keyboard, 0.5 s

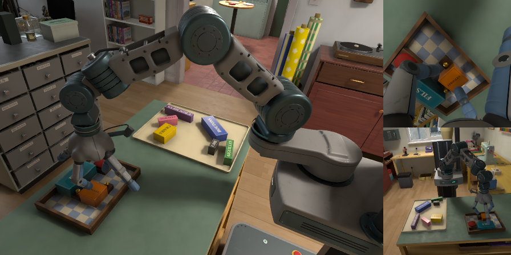R -223 524 472, -1 100 0, -38 0 -93, 48, tips 0 -33 157, 124 0 138, 0 34 158, -124 0 138. Base. Camera 605, 5 58 81, 100 -8 0

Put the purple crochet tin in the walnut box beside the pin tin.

> d60 r2 w124 e2
